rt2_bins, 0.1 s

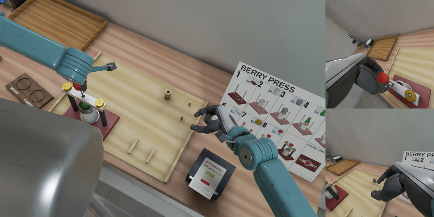R 468 -101 225, -15 73 -67, 98 19 0, 15, tips 15 25 125, 15 68 126, 7 44 74. L 398 264 237, 0 0 -100, -49 -87 0, 33, tips 16 -22 124, 22 -70 126, 4 -70 126. Camera 50 -179 960, 47 21 -86, 49 -87 5

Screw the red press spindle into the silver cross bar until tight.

0 128 128 128 128 128 128 214 128 128 128 128 128 128 128 128 128 128 128 127 128 128 128 207 128 128 128 128 128 128 128 128 128
